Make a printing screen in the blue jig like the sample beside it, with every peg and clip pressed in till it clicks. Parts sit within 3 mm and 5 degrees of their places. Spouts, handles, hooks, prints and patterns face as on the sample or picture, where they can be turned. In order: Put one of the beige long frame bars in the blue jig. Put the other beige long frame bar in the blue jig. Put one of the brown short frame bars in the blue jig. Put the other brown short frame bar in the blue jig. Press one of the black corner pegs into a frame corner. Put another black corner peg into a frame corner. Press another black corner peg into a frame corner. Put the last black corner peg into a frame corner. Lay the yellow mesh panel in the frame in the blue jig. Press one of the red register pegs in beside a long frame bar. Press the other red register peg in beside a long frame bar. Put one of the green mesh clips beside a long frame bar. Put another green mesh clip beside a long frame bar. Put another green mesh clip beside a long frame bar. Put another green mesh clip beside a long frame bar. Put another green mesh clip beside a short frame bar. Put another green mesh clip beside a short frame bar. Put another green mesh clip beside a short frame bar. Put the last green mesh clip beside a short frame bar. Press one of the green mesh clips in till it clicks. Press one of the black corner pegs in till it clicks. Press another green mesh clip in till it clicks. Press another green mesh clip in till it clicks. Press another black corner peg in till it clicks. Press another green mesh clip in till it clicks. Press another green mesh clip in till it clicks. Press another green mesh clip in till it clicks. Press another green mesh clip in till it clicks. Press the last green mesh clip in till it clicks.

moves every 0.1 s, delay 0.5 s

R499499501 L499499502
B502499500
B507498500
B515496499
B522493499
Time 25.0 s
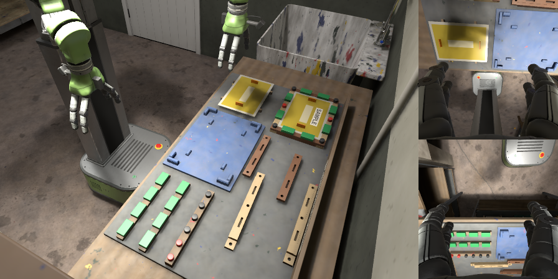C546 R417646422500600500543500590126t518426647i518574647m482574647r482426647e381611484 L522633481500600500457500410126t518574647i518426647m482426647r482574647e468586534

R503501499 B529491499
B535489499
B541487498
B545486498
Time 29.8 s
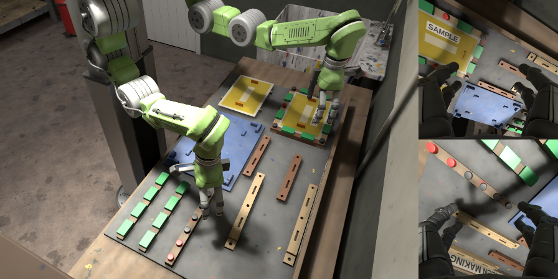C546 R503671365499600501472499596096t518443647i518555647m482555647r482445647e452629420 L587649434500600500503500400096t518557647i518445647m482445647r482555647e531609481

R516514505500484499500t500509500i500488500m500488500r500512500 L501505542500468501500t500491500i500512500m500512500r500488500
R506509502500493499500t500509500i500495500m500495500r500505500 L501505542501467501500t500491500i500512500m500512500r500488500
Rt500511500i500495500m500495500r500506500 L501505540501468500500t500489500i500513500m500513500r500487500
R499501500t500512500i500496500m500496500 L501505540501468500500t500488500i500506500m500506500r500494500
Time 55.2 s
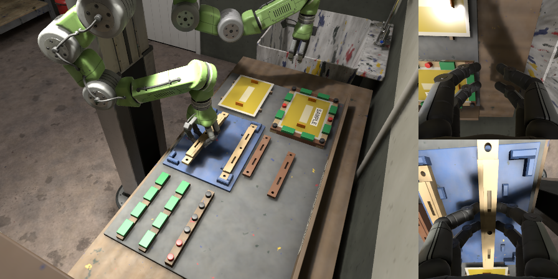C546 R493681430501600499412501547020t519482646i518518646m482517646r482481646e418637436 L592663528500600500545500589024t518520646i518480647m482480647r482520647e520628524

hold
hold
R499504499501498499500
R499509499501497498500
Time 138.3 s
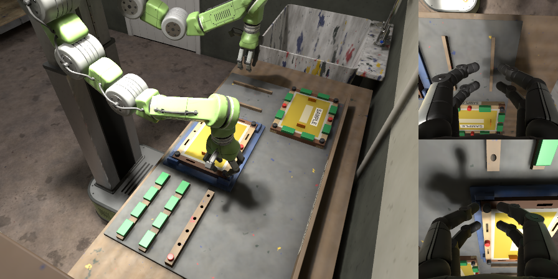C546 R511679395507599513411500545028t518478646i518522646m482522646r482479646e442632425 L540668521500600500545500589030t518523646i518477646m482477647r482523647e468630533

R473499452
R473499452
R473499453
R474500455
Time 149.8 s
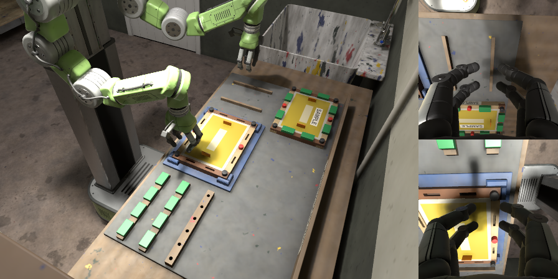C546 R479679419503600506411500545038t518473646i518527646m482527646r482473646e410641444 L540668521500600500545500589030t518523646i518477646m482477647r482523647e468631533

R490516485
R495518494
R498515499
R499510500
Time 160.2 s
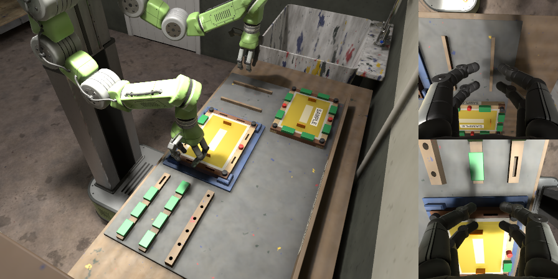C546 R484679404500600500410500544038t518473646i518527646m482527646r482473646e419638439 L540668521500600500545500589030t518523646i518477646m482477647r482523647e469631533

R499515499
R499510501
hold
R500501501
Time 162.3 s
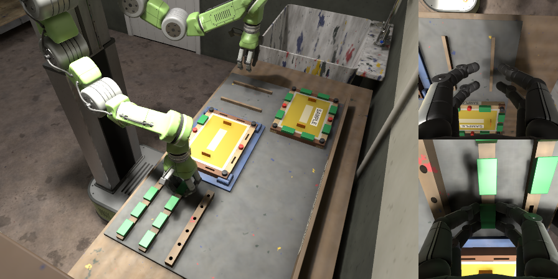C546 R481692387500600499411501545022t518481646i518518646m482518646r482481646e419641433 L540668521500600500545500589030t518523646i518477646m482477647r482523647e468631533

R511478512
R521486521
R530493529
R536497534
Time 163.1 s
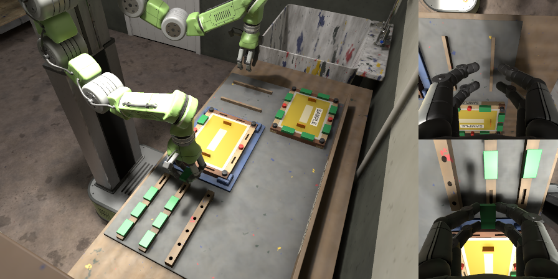C546 R486679392501600499411501545020t518482646i518518646m482518646r482482646e423636433 L540668521500600500545500589030t518523646i518477646m482477647r482523647e468631533

R538499537
R538499537
R538499537
R537499536
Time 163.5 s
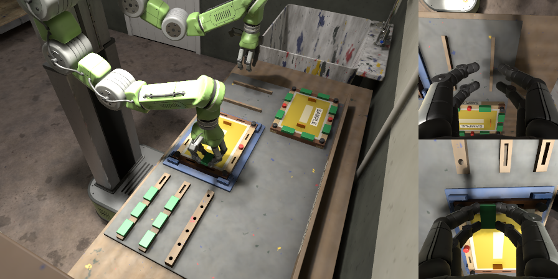C546 R502679407500600500411500545020t518482645i518518646m482517646r482482646e433635435 L541668521500600500545500589030t518523646i518477646m482477647r482523647e468631533

R534500533
R526504526
R517508518
R508509508
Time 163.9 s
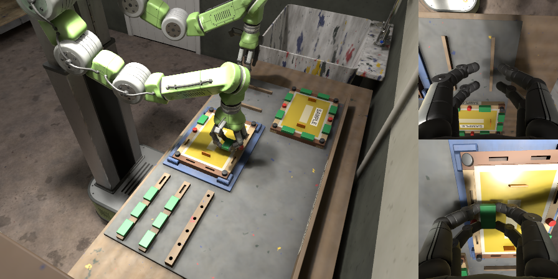C546 R518679423499600500411500545020t518482645i518518646m482517646r482482646e445631439 L540668521500600500545500589030t518523646i518477646m482477647r482523647e468631533

R502507501
hold
hold
hold
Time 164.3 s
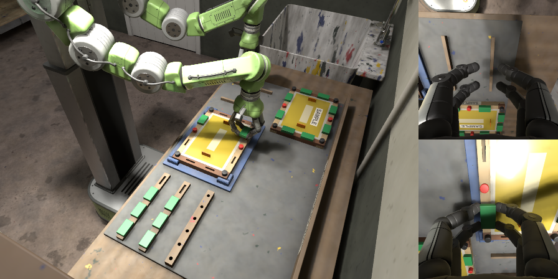C546 R533679437499600500411499545020t518482645i518518645m482517646r482482646e457625444 L541668521500600500545500589030t518523646i518477646m482477647r482523647e468631533

hold
R497501499
R495502499
R496502499500500499500
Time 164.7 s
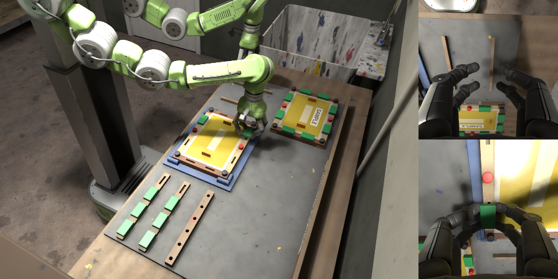C546 R536683439500600500411500545020t518482645i518518646m482517646r482482646e458625445 L541668521500600500545500589030t518523646i518477646m482477647r482523647e468631533

R498502499
R499503499
R499505499
R498505500
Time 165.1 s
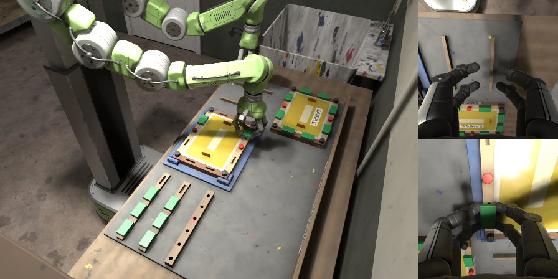C546 R535683439500600500411500545020t518482645i518518645m482517646r482482646e458625445 L541668521500600500545500589030t518523646i518477646m482477647r482523647e468631533

R498504500
hold
hold
hold
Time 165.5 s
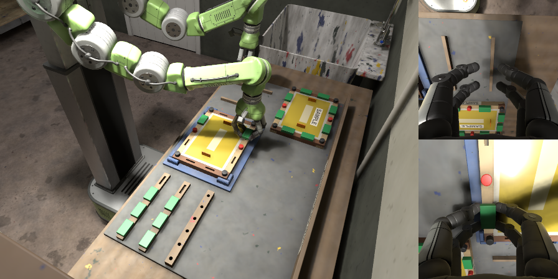C546 R535685439501600500411501545020t518482645i518518645m482517646r482482646e457626445 L540668521500600500545500589030t518523646i518477646m482477647r482523647e468631533

Rt500510496i500485494m500484494r500516494
Rt500501500i500499500m500499500r500501500
R499498500t500499500i500501500m500501500r500499500
Rt500499500i500501500m500501500r500499500
Rt500498500i500501500m500501500r500499500
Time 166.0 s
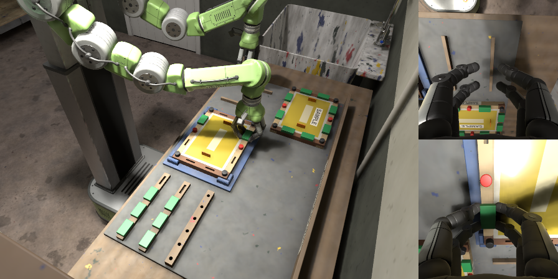C546 R535686439501600500411501545021t518481646i518518646m482518646r482481646e457627445 L541668521500600500545500589030t518523646i518477646m482477647r482523647e468631533

Rt500498500i500502500m500502500r500498500
R498498499t500494500i500506500m500507500r500494500
R498495499t500495500
R496490498
R492485496
R483485488i500501500
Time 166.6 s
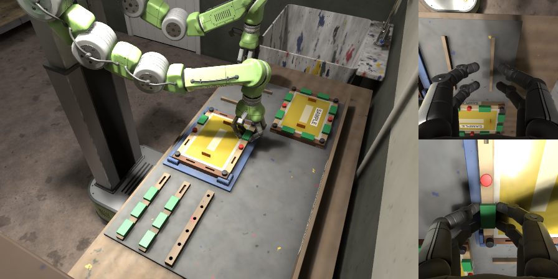C546 R535686439501600500411501545026t518479646i518520646m482520646r482479646e457627445 L541668521500600500545500589030t518523646i518477646m482477647r482523647e468631533

R473490480
R463495474
R458498470500500501500
R456500468
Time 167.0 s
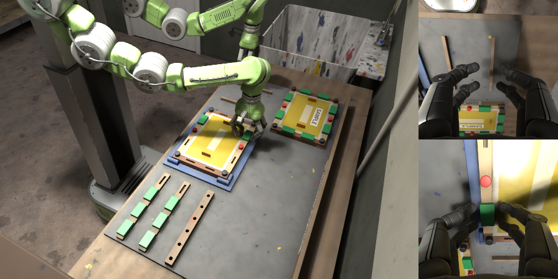C546 R534683438501600500411501545036t518474646i518526646m482527646r482474646e456627444 L541668521500600500545500589030t518523646i518477646m482477647r482523647e468631533

R456500468
R456500468
R456500468
R456500468
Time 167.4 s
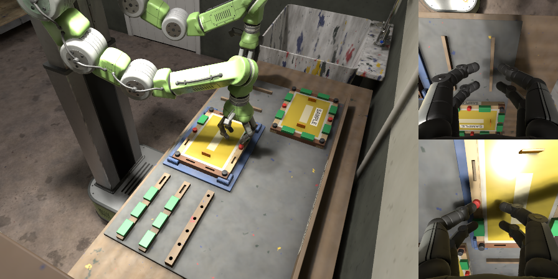C546 R522679429502600500411501545037t518474646i518526646m482527646r482473646e448631442 L541668521500600500545500589030t518523646i518477646m482477647r482523647e468631533

R457500468
R456501468
R456501468
R457500468
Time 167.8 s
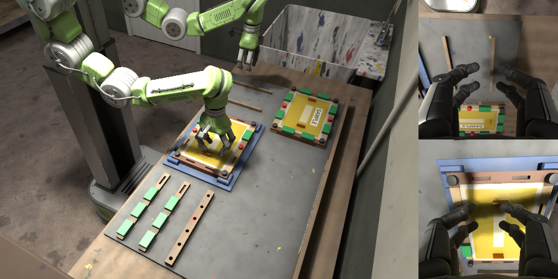C546 R506679417501600500411501545037t518474646i518526646m482527646r482473646e433636439 L540668521500600500545500589030t518523646i518477646m482477647r482523647e468631533

R457500468
R457500469
R458501470500500502500
R464505474
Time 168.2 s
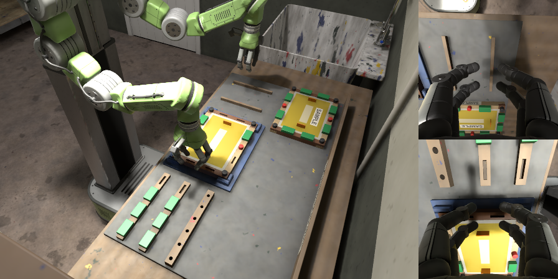C546 R488679404501600500411501545037t518474646i518526646m482527646r482473646e421638437 L540668521500600500545500589030t518523646i518477646m482477647r482523647e468631533

R472510480
R483516489
R492518495
R497515499499500500500
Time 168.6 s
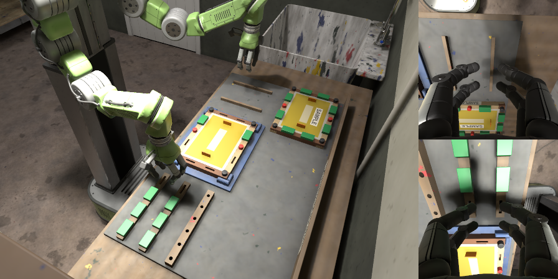C546 R467679389501600500411501545037t518474646i518526646m482527646r482473646e412638438 L540668521500600500545500589030t518523646i518477646m482477647r482523647e469631533

R499510500
hold
hold
hold
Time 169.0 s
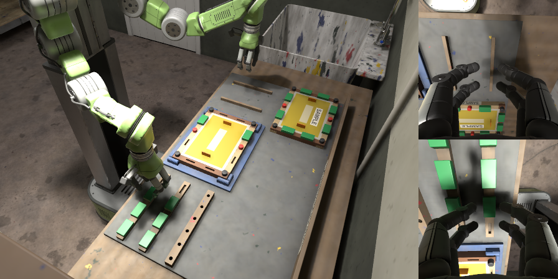C546 R457685381500600501411499545037t518474646i518526646m482527646r482473646e408639437 L540668521500600500545500589030t518523646i518477646m482477647r482523647e469631533

hold
R499505501t500504500i500496500m500495500r500505500
R498509501t500509500m500491500
R498508501t500504500i500496500m500496500
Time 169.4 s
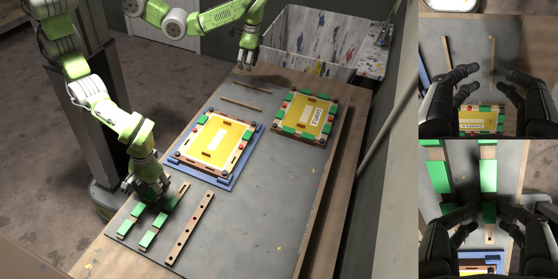C546 R457688381500600500411500545037t518474646i518526646m482527646r482473646e408641438 L540668521500600500545500589030t518523646i518477646m482477647r482523647e469631533

R499505500t500504500i500496500m500496500r500505500
Rt500502500i500496500m500497500
Ri500496500r500504500
Rt500502500i500495499m500495499r500505499
R499500501t500511496i500483494m500483493r500517493
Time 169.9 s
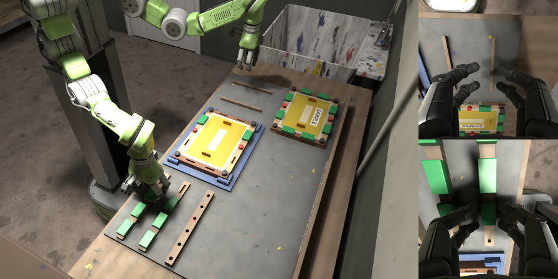C546 R457690381500600500411500545030t518478646i518524646m482523646r482476646e407642438 L540668521500600500545500589030t518523646i518477646m482477647r482523647e469631533

Rt500519491i500473487m500472486r500528486
R499499500t500521490i500470486m500470485r500531485
R499495500i500471486
R499491500
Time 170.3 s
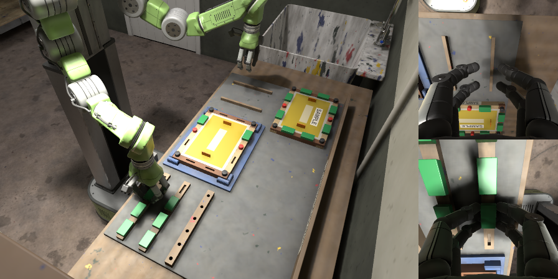C546 R457692381500600500411500545024t518481646i518521646m482520647r482480647e407642439 L540668521500600500545500589030t518523646i518477646m482477647r482523647e469631533

R499484501r500529486
R500478502
R502475505
R506477509
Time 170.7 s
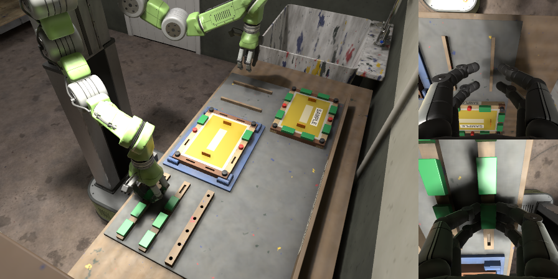C546 R457692381500600500411500545020t518483646i518519646m482518645r482482646e407642439 L540668521500600500545500589030t518523646i518477646m482477647r482523647e469631533

R513484519
R519491529
R522496538
R524499543
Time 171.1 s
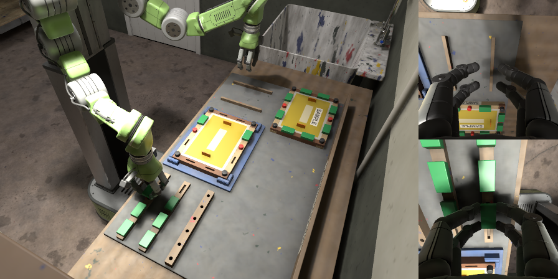C546 R457687381500600500411500545020t518483645i518519646m482518645r482482646e408640438 L540668521500600500545500589030t518523646i518477646m482477647r482523647e469631533

R522500545
R520500546
R519499546
R519499546
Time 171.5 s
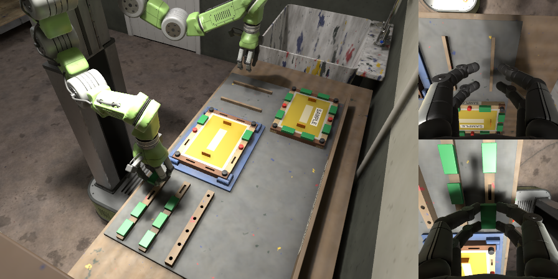C546 R461679387500600500411500545020t518483645i518519646m482518645r482482646e408637440 L540668521500600500545500589030t518523646i518477646m482477647r482523647e469631533

R518501545
R516502541
R512505531
R508508520
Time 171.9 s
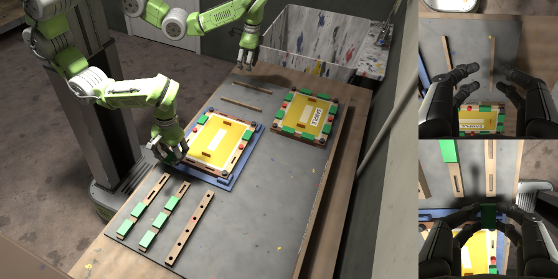C546 R472678408499600499411500545020t518483645i518519646m482518645r482482646e408639444 L540668521500600500545500589030t518523646i518477646m482477647r482523647e469631533

R503508510
R500507503
hold
hold
